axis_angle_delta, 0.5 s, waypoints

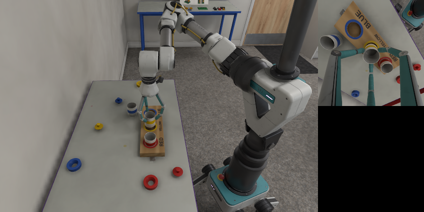R 463 -255 96, 1 0 -100, 0 100 0, 46, tips 0 -28 199, 26 16 199, -25 15 199. Base. Camera 667 402 745, -27 -71 -65, -94 35 0

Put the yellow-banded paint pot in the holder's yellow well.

position: -0.1 0.0 -0.6; rotation: -0.38 0.92 0.09 0.4; gripper: 3.1; thumb: 0.0 1.3 -0.3; index: -1.7 -1.1 -0.5; middle: 1.6 -1.0 -0.5
base: 0.0 0.0 0.0
